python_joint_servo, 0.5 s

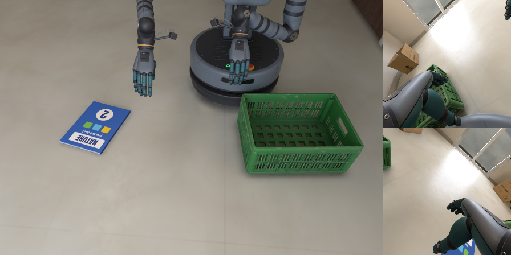R joints -33 54 15 116 43 -48 17, 346 -352 239, 0 1 -100, 100 0 0, 91, tips 15 -6 124, 21 99 125, 4 101 125, -12 101 122, -28 100 104. L joints 2 7 -66 125 -30 -102 56, 266 -32 259, 0 0 -100, -100 0 0, 91, tips 15 6 124, 21 -99 125, 4 -101 125, -12 -101 122, -28 -100 104. Torso joints 175. Camera 1215 -132 954, -68 -4 -74, -8 100 1
right.servo_j([-0.584, 0.943, 0.259, 2.020, 0.752, -0.830, 0.296])
right.gripper.move(0.091)
right.move_thumb(0.015, -0.006, 0.124)
right.move_index(0.021, 0.099, 0.125)
right.move_middle(0.004, 0.101, 0.125)
right.move_ring(-0.012, 0.101, 0.122)
right.move_little(-0.028, 0.100, 0.104)
left.servo_j([0.033, 0.120, -1.158, 2.187, -0.521, -1.780, 0.979])
left.gripper.move(0.091)
left.move_thumb(0.015, 0.006, 0.124)
left.move_index(0.021, -0.099, 0.125)
left.move_middle(0.004, -0.101, 0.125)
left.move_ring(-0.012, -0.101, 0.122)
left.move_little(-0.028, -0.100, 0.104)
torso.move(0.175)

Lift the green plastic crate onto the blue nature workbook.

right.servo_j([-0.255, 0.790, -0.043, 2.103, 0.537, -1.026, 0.470])
right.gripper.move(0.049)
right.move_thumb(0.015, 0.017, 0.124)
right.move_index(0.021, 0.077, 0.126)
right.move_middle(0.004, 0.077, 0.125)
right.move_ring(-0.012, 0.077, 0.122)
right.move_little(-0.027, 0.081, 0.110)
left.servo_j([0.049, 0.291, -0.962, 2.289, -0.334, -1.689, 0.916])
left.gripper.move(0.049)
left.move_thumb(0.015, -0.017, 0.124)
left.move_index(0.021, -0.077, 0.126)
left.move_middle(0.004, -0.077, 0.125)
left.move_ring(-0.012, -0.077, 0.122)
left.move_little(-0.028, -0.086, 0.109)
